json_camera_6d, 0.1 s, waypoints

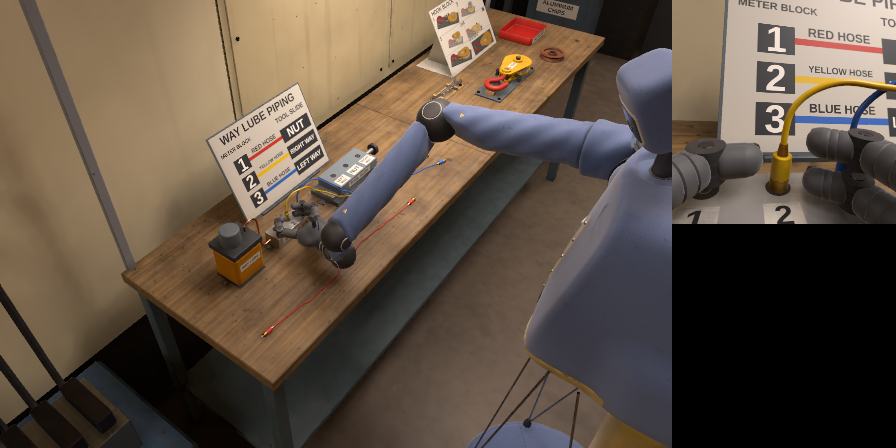R -154 -35 1833, -67 -48 57, 74 -49 46, 28, tips 0 -26 158, 15 24 160, -15 24 160. Base. Camera 1294, -2 -73 -68
{"arm": {"position": [-0.154, -0.035, 1.833], "rotation": [-0.053, -0.727, -0.684, 0.744, -0.486, 0.459], "gripper": 0.028, "thumb": [0.000, -0.026, 0.158], "index": [0.015, 0.024, 0.160], "middle": [-0.015, 0.024, 0.160]}, "base": [0.000, 0.000, 0.000]}

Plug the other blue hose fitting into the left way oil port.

{"arm": {"position": [-0.129, -0.020, 1.811], "rotation": [-0.052, -0.727, -0.685, 0.744, -0.486, 0.459], "gripper": 0.028, "thumb": [0.000, -0.026, 0.158], "index": [0.015, 0.025, 0.160], "middle": [-0.015, 0.025, 0.160]}, "base": [0.000, 0.000, 0.000]}
